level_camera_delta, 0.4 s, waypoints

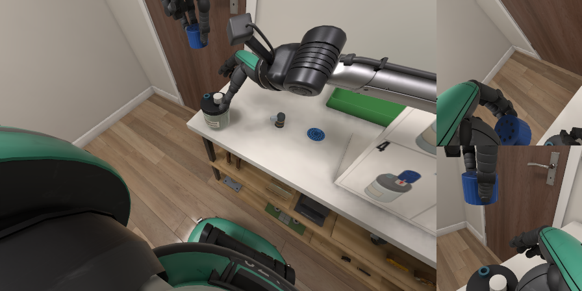R -10 240 330, -60 78 18, 4 -20 98, 96, tips 15 -10 124, 21 104 125, 4 104 126, -13 104 122, -28 104 103. L -56 127 367, 0 100 0, 56 0 -83, 34, tips 14 -22 124, 23 -70 125, 6 -72 125, -11 -44 56, -22 -42 51. Base. Head 26 46. Camera 394, -8 84 54, 100 10 0

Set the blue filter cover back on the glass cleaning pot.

R511525493502536552500t500499500i500500500m500500500r500501500l500499500 L500538485500478500485t505461485i498521493m499519493r500500500l501500500 B500500500 E499499
